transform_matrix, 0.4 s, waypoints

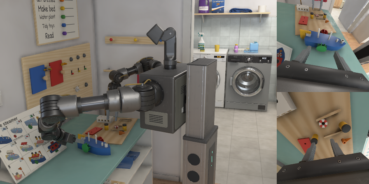R 564 -226 89, 3 20 -98, -99 -12 -5, 49. L 529 181 103, -13 -84 -53, -99 15 0, 76. Base. Camera -526 1385 792, 46 -85 -26, -88 -48 -2
right matrix: 0.124 -0.992 0.025 0.564 -0.973 -0.116 0.199 -0.226 -0.195 -0.049 -0.980 0.089; gripper: 0.049
left matrix: -0.079 -0.988 -0.130 0.529 -0.529 0.152 -0.835 0.181 0.845 0.003 -0.535 0.103; gripper: 0.076
base: 0.000 0.000 0.000

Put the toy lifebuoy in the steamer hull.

right matrix: 0.178 -0.984 -0.003 0.558 -0.984 -0.178 -0.004 -0.271 0.004 0.004 -1.000 0.078; gripper: 0.044
left matrix: -0.078 -0.988 -0.130 0.529 -0.529 0.152 -0.835 0.181 0.845 0.003 -0.535 0.103
